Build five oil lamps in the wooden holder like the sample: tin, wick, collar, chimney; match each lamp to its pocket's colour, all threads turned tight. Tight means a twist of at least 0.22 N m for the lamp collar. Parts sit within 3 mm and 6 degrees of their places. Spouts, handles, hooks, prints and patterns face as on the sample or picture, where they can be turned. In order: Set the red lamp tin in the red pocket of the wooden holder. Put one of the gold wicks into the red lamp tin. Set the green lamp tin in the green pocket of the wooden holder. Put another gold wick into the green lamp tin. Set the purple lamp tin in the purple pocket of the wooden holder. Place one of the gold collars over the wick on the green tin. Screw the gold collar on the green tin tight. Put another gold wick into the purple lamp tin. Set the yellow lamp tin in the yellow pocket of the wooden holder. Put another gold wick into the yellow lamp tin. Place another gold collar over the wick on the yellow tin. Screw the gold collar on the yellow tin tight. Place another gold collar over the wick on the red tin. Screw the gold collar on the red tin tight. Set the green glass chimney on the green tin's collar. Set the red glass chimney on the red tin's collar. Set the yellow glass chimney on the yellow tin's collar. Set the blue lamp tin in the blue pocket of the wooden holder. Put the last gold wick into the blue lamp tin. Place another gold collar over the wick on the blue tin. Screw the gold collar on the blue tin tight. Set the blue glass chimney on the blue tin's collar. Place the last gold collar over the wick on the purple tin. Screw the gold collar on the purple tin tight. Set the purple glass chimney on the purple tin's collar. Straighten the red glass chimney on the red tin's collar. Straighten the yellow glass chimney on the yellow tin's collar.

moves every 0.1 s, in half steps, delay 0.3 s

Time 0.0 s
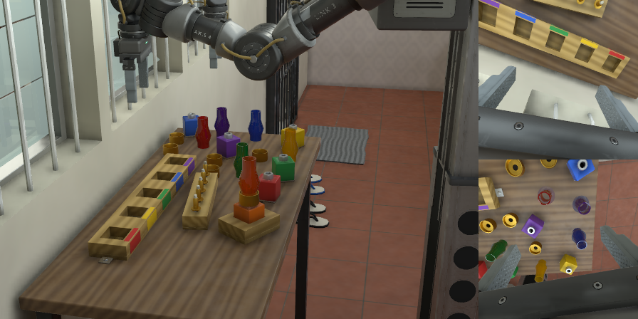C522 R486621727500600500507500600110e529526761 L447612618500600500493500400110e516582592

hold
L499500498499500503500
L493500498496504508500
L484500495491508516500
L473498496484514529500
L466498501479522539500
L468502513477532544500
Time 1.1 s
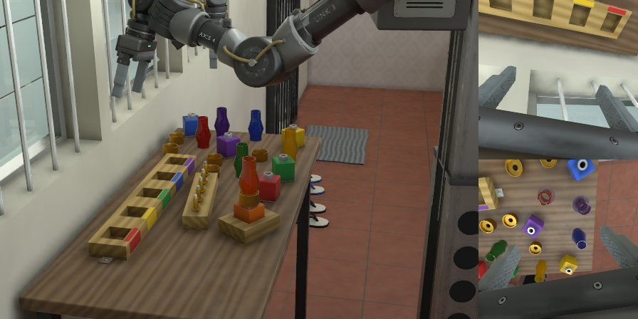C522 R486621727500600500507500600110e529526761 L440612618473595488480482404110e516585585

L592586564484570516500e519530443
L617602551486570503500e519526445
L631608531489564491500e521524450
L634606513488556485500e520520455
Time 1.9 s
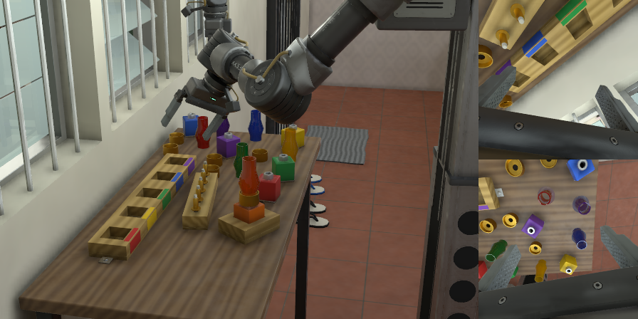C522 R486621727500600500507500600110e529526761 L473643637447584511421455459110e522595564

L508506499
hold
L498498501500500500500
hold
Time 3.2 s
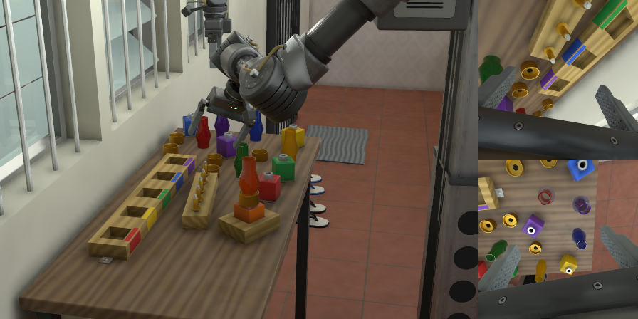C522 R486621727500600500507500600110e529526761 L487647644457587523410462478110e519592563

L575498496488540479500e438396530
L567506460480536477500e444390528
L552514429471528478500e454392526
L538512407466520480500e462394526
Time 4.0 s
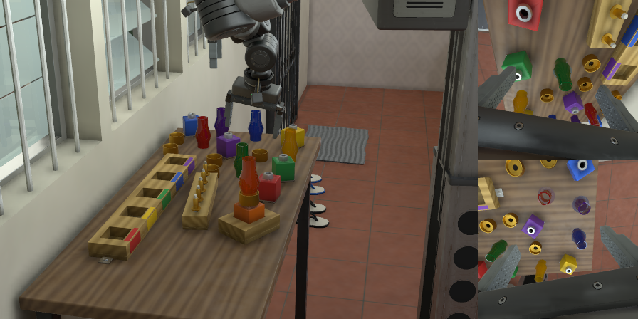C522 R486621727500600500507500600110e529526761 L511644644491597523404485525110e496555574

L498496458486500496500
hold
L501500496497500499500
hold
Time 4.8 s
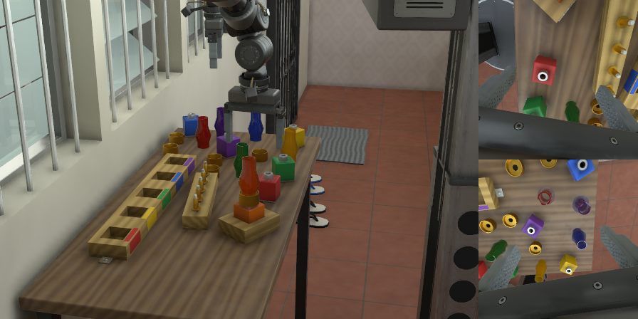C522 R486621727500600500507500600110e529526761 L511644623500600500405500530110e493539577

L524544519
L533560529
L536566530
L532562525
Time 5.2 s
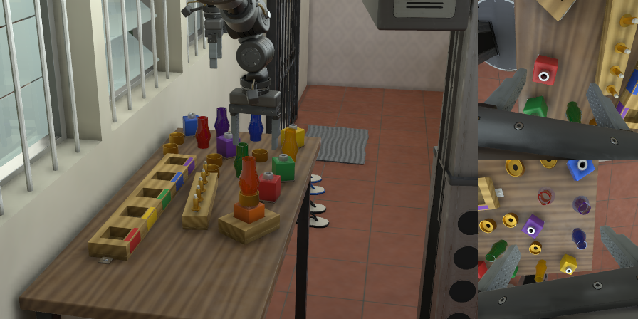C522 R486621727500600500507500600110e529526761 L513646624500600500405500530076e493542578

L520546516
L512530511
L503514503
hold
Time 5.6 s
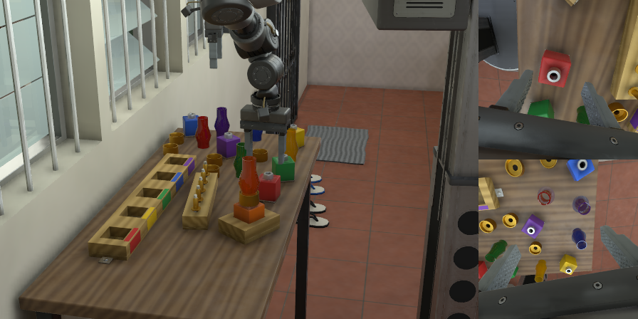C522 R486621727500600500507500600110e529526761 L519658629500600500405500530068e498553585

hold
hold
L500508500
L500520500
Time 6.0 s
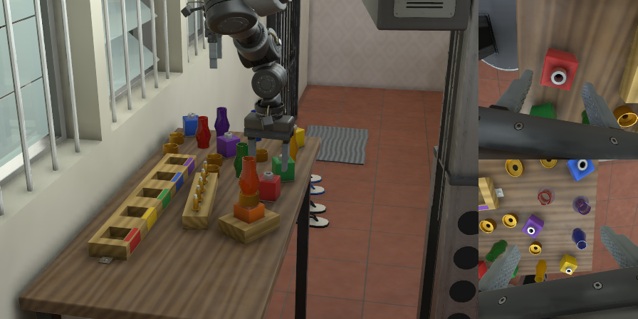C522 R486621727500600500507500600110e529526761 L520662631500600500405500530068e499557586

L500532500e511534488
L499538498502500499500e515546482
L501540497e516544486
L500536500
L500526500
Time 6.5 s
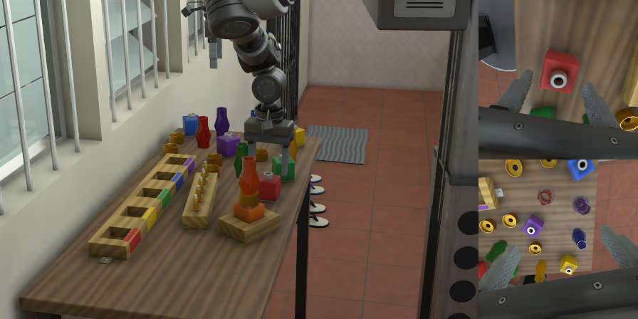C522 R486621727500600500507500600110e529526761 L520665631500600500405500530068e501560586

L501516502500500500475
L501510502
L502506499
hold
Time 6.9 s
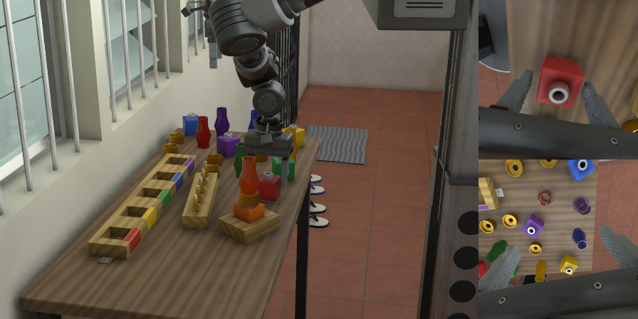C522 R486621727500600500507500600110e529526761 L520673630500600500405500530068e503567584

hold
L500502500
hold
L500502500500500500490
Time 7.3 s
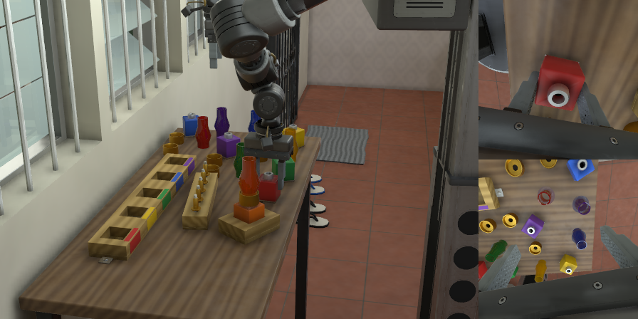C522 R486621727500600500507500600110e529526761 L520675631500600500405500530050e504568584

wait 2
L500484500
L502464495
L509440476500496500500
L519428449500492500500
L527432423500488500500e472460436
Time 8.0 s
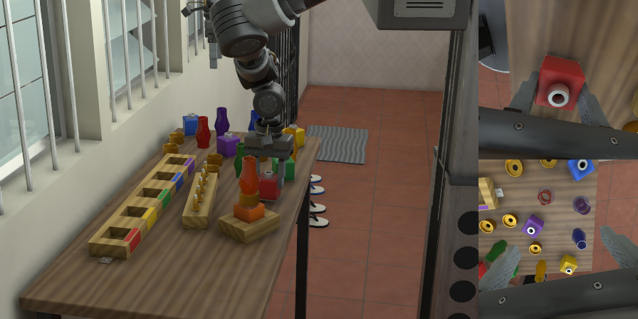C522 R486621727500600500507500600110e529526761 L520673631500600500405500530050e504567584

R501498497 L531446405500484500500e479468425
L531460394500482500500e485478414
L532470390499482498500e492484408
L529478388499482498500
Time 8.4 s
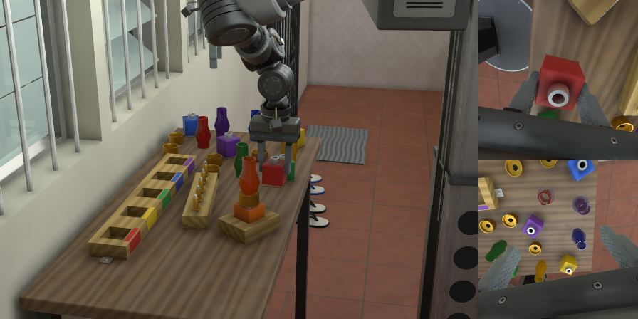C522 R486621727500600500507500600110e529526761 L524659619500600501403500524050e498560575

L527482387497482499500
L524484386498482501500
L524488384500484500500e536504363
L522490385500484500500e550504350
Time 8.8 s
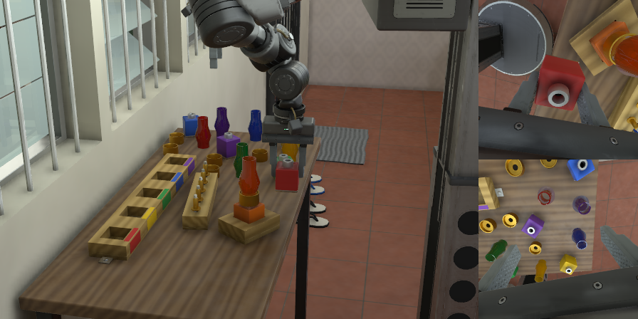C522 R486621727500600500507500600110e529526761 L530654600500600501401500513050e496556556

L519492383500482500500e561494350
L517492384500482500500e571478355
L515494385500482500500e595480347
L513494384500482500500e621478348
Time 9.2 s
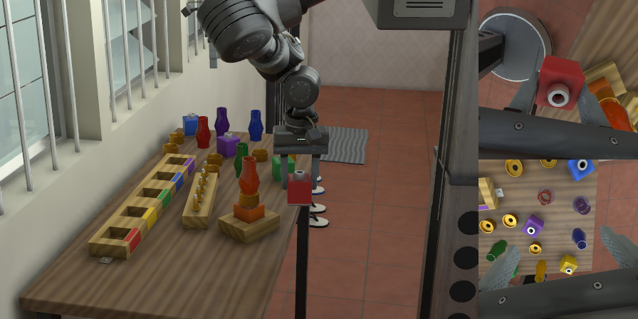C522 R486621727500600500507500600110e529526761 L535651574500600500400500499050e503556529

L512496382500482500500
L510494380498482501500
L506496382500484500500
L504496382500482500500
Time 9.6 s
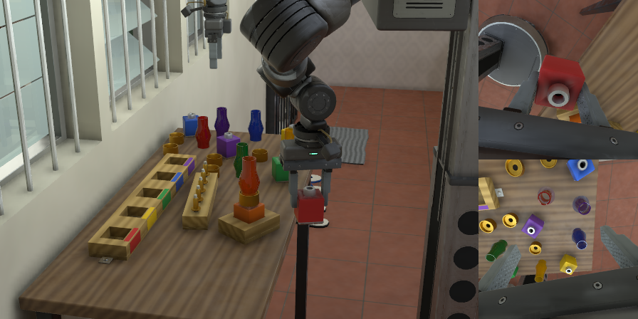C522 R486621727500600500507500600110e529526761 L538650553500600500401500488050e521552499

L503496385500482500500
L500496384498482501500
L498498382498484501500
L497498385500484500500
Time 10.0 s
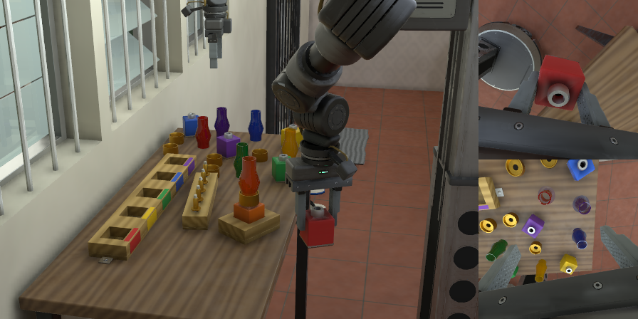C522 R486621727500600500507500600110e529526761 L539649526500600500403500474050e547543478

L493498382500482500500
L491500382498482501500
L488500386498482501500
L486502391498482501500
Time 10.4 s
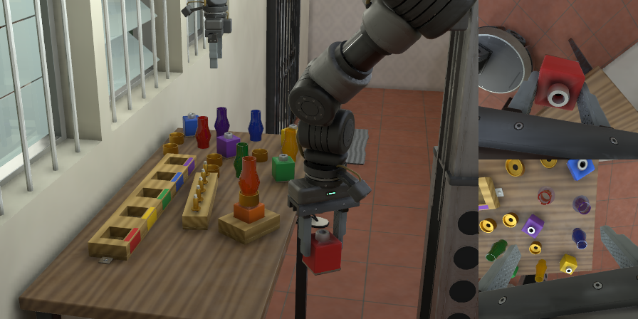C522 R486621727500600500507500600110e529526761 L539649502500600500407500463050e566534471

L485502400500482500500
L487504426500488500500
L491504455498492501500
L495502480
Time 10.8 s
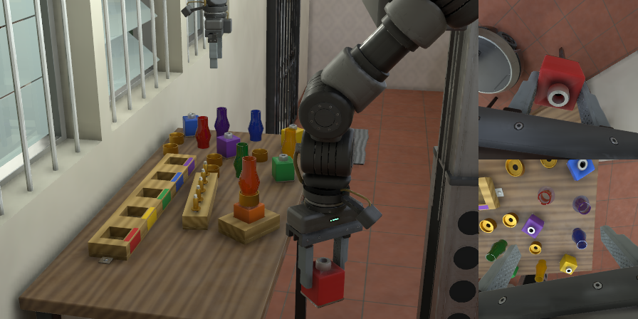C522 R486621727500600500507500600110e529526761 L536649479500600500413500451050e573531469

hold
L500500500500500500500
hold
hold
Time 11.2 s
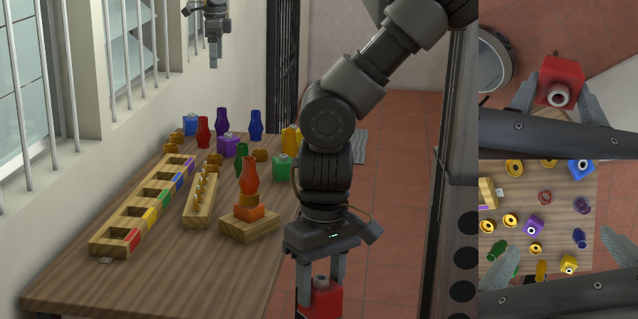C522 R486621727500600500507500600110e529526761 L535650470500600500415499447050e573531469

B500500497
B501500490
L503498501 B502500478
L499498503 B503500465
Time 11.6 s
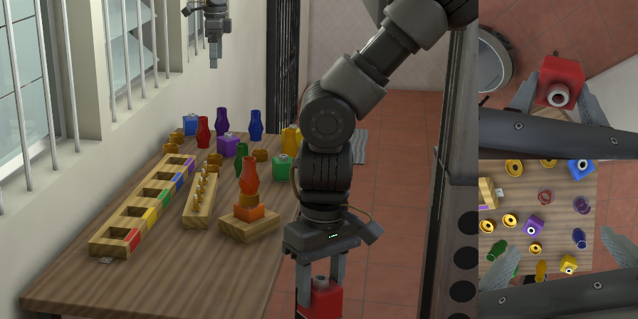C522 R486621727500600500507500600110e529526761 L535650470500600500415500447050e573531469

R500502506 B504500455
L496498506 B505500445
B506500438
R503500501 B506500431
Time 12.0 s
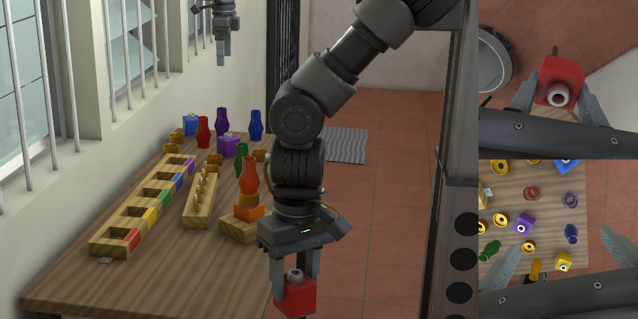C522 R493620736500600500515500599110e536526765 L522650476499600500411499454050e563531471

L500498500 B506500426
B507499422
B507499422
B507499422
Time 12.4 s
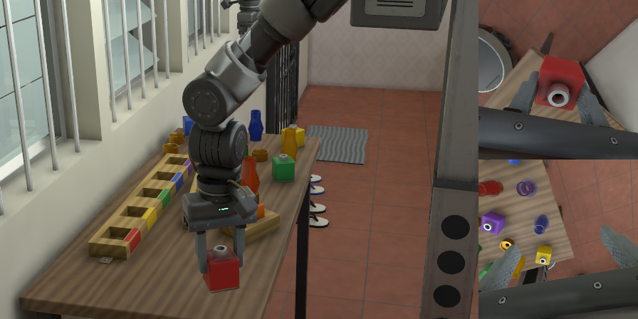C522 R514621757500600500534500594110e561526777 L492650497500600500404500472050e533531483

B507499425
B507500427
B506500434
B505500441
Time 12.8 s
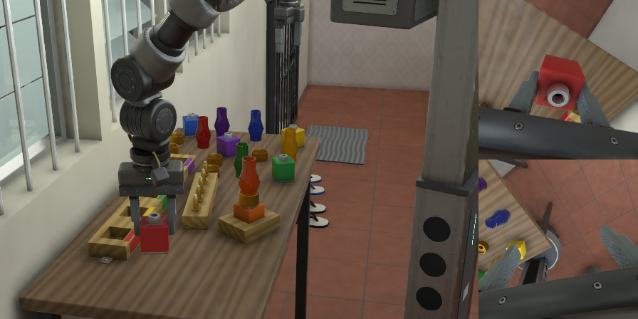C522 R544621776500600500555500584110e594526784 L462650528500600500400500495050e499531504

B504500450
B504500460
R498498499 L500500496 B503500469
B502500482
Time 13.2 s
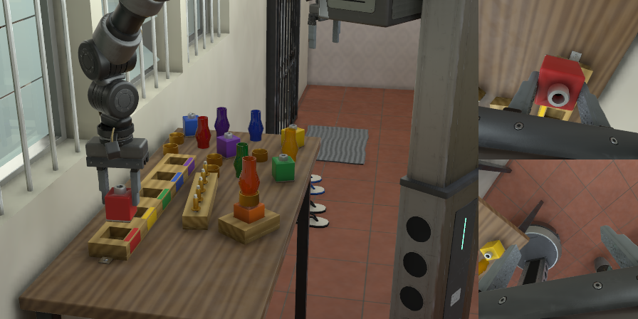C522 R572621786500600500570500572110e624526784 L443650558500600500401500514050e473531530

R496500498 B501500493
L502500496
L502500496
hold
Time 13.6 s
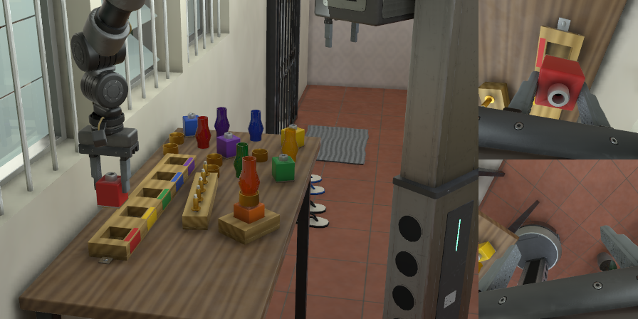C522 R583621789500600500575500566110e638526782 L437650571500600500402500522050e464531543

hold
hold
L501512498
L502528496
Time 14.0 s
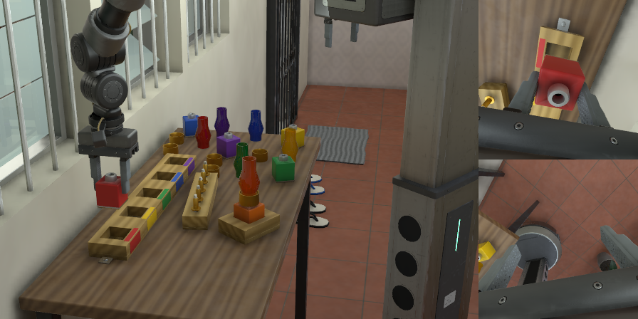C522 R583621788500600500575500566110e637526782 L437650571500600500402500522050e464531543

L504550493
L503560495501498498500
L503552495
L501534498
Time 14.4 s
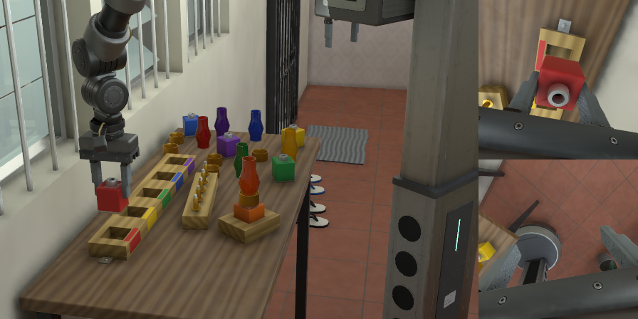C522 R583621788500600500575500566110e637526782 L438653570500600500402500522050e463532544

L503516499
hold
hold
hold
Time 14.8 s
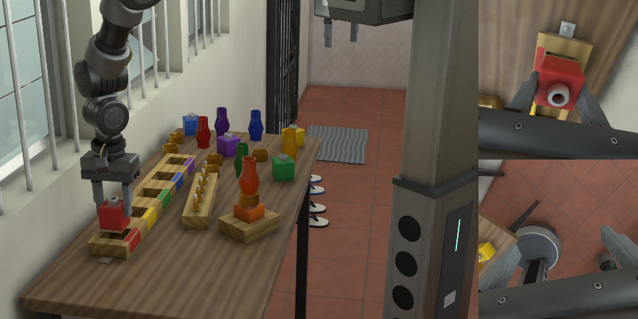C522 R583621788500600500575500566110e637526782 L438663570501600500402500521050e460538550

hold
L499508502
L499518502499500502500
L499534502
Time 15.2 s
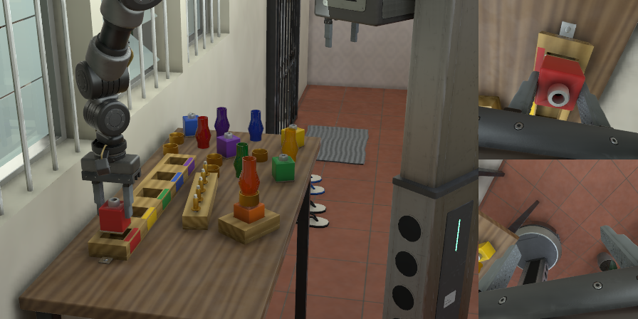C522 R583621788500600500575500566110e637526782 L438663569500600500402500521050e460538550

L497542501
L500536500
L500522500
hold
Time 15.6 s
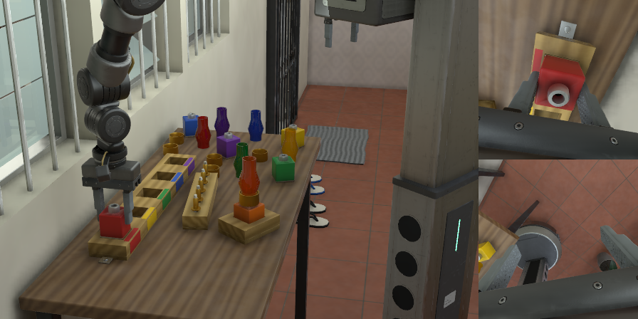C522 R583621788500600500575500566110e637526782 L438668570500600500402500521050e459541552

hold
hold
hold
L500502500500500500512
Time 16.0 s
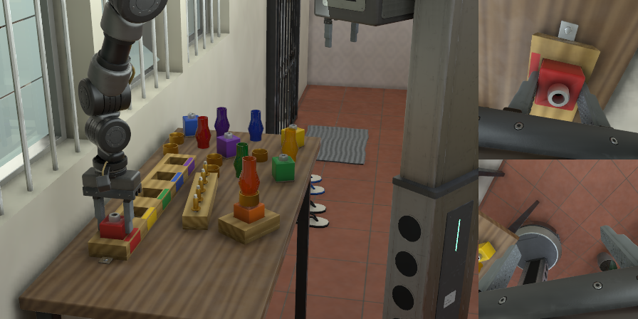C522 R583621788500600500575500566110e637526782 L438672570500600500402500521050e458544555

hold
hold
hold
hold
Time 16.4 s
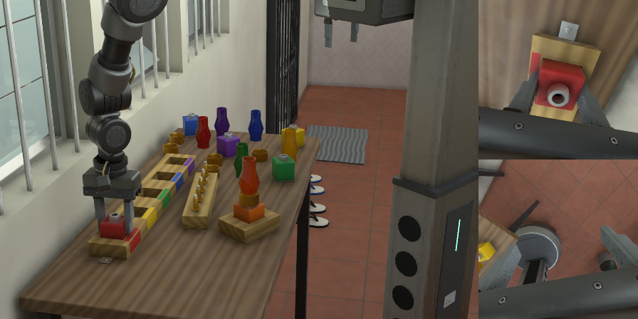C522 R583621788500600500575500566110e637526782 L438672570500600500402500521050e458544555

hold
L500490500
L500476500
L500452500
L502428501
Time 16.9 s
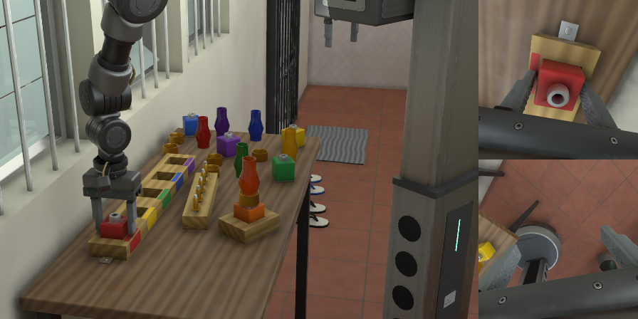C522 R583621788500600500575500566110e637526782 L438672570500600500402500521062e458545555

L517418511
L539426524500502500500
L562446538
L577468547
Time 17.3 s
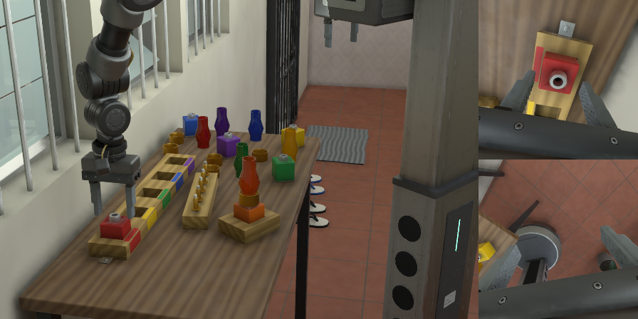C522 R583621788500600500575500566110e637526782 L438663570499600500402499521062e460538550

L586486556501502498470
L589496558501504498500
L590506556
L589512555500502500500
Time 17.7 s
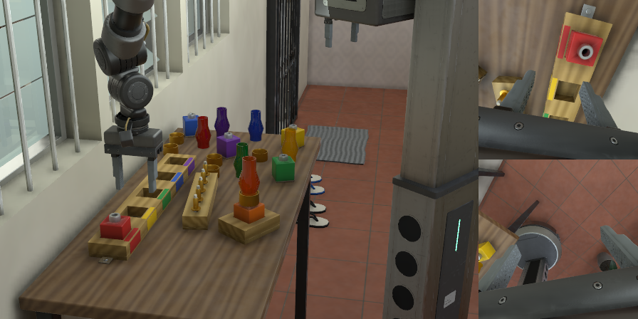C522 R583621788500600500575500566110e637526782 L451651578499600500402499522062e464532543

L584522551500502500500e473536549
L573532546501504498500
L548536533
L530536517
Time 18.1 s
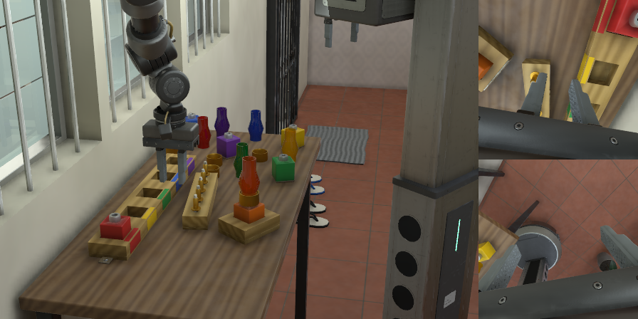C522 R583621788500600500575500566110e637526782 L469653590499600500403499524032e461535547

L511524505
hold
hold
hold
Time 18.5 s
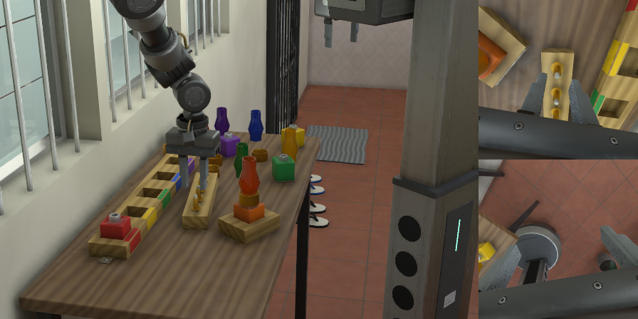C522 R583621788500600500575500566110e637526782 L478660595500600500403500525032e457543557

hold
hold
hold
L500510500
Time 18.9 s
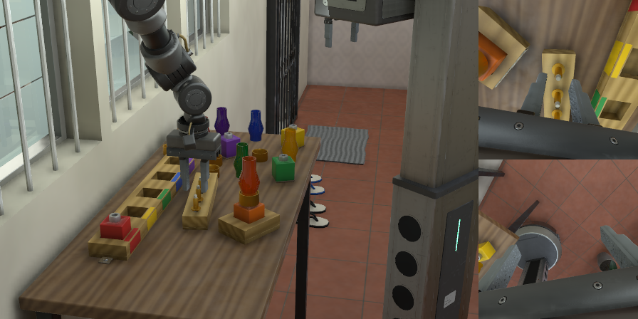C522 R583621788500600500575500566110e637526782 L479660595500600500403500525032e457544557

L500520500
L500528500
L497532501
L500534500
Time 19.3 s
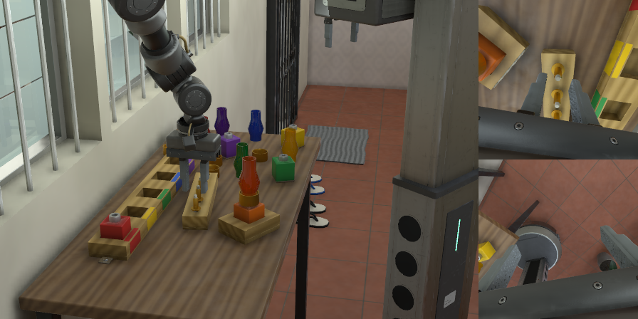C522 R583621788500600500575500566110e637526782 L478662595500600500403500525032e457544558

L500530500
L500522500
L500514500500500500476
L500508500
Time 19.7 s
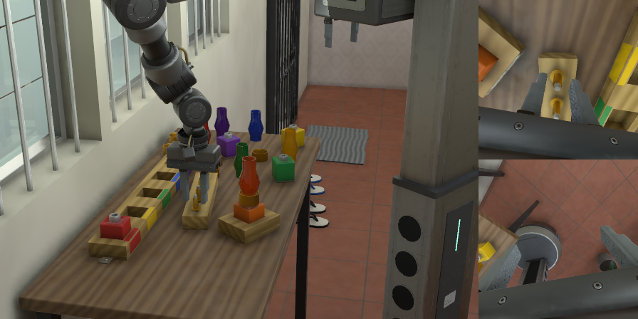C522 R583621788500600500575500566110e637526782 L478668596500600500403500525032e456549561

L500504500
hold
L500502500
hold
